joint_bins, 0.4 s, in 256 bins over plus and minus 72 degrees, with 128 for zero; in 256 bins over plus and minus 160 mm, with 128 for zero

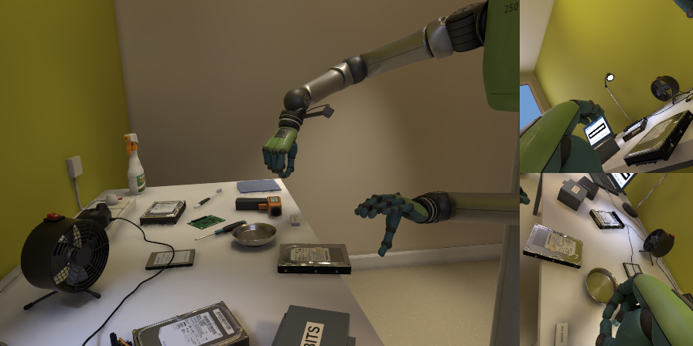R joints 63 58 -82 92 81 -40 -10, 573 -262 129, -1 0 -100, 75 66 -1, 0, tips 17 37 106, 19 52 108, 7 44 68, -10 41 61, -21 40 55. L joints 17 6 -78 79 -76 -91 103, 471 -11 59, 81 24 -53, -51 -15 -85, 96, tips 15 18 120, 21 -112 121, 4 -112 123, -13 -113 119, -28 -109 99. Camera 878 607 373, -25 -94 -24, -96 27 -4

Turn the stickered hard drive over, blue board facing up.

128 128 128 128 128 128 128 0 128 128 128 128 128 128 128 128 128 128 128 128 128 128 128 134 135 111 103 102 134 171 255 128 128 128 128 128 128 128 128 128 128 128 128 128 128 128
